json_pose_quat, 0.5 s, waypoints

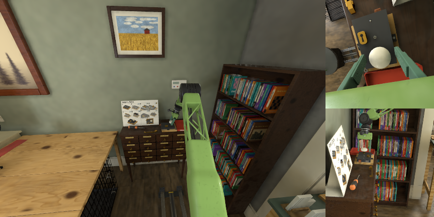R 1006 -230 70, 7 35 -93, 98 -21 0, 76. Camera 28 168 744, 86 -26 -43, -29 -96 0
{"arm": {"position": [1.006, -0.230, 0.070], "rotation": [0.116, -0.767, -0.616, -0.140], "gripper": 0.076}}

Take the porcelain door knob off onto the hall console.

{"arm": {"position": [1.006, -0.230, 0.069], "rotation": [0.114, -0.769, -0.612, -0.141], "gripper": 0.036}}
